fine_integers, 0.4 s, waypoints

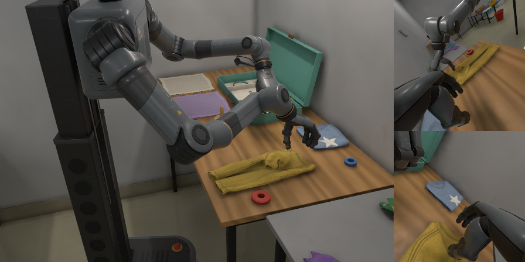R 605 -15 76, 1 0 -100, 94 33 1, 51, tips 17 13 123, 27 80 125, 6 81 124, -16 81 121. L 523 182 126, 0 0 -100, -23 97 0, 44, tips 17 -17 123, 26 -77 125, 6 -77 125, -15 -77 121. Base. Camera 298 -1072 725, -2 88 -48, 100 0 -5
60461,-1511,7598,18106,25556,12,5144,1718,1264,12343,2661,8040,12450,560,8076,12443,-1564,8100,12097,52259,18216,12592,-3664,31185,-70,4384,1715,-1673,12350,2626,-7690,12503,560,-7724,12478,-1527,-7685,12069,0,0,0

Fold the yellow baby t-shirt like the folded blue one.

60112,-1722,6493,18178,25674,-204,4299,1721,1610,12343,2660,7830,12450,560,7876,12443,-1564,7800,12097,52268,18234,12582,-3665,31185,-74,4423,1710,-1684,12351,2607,-7685,12505,560,-7730,12474,-1486,-7680,12048,-1,0,-1
